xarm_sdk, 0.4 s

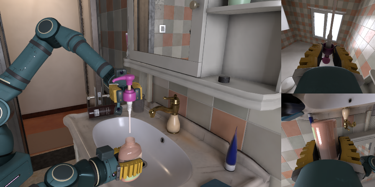R 606 131 130, 55 82 -15, -83 56 -1, 48. L 598 143 321, 53 -85 4, 85 53 3, 25. Camera 756 -312 481, -25 92 -31, 96 26 0
right.set_servo_cartesian([606.0, 131.4, 129.6, -178.0, 81.6, -121.8])
right.set_gripper_position(473)
left.set_servo_cartesian([598.2, 143.0, 321.2, 35.3, 87.2, -22.5])
left.set_gripper_position(240)

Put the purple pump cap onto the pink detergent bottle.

right.set_servo_cartesian([605.8, 131.2, 130.1, -178.0, 81.7, -121.8])
right.set_gripper_position(377)
left.set_servo_cartesian([597.9, 142.8, 311.5, 35.1, 87.3, -22.8])
left.set_gripper_position(175)
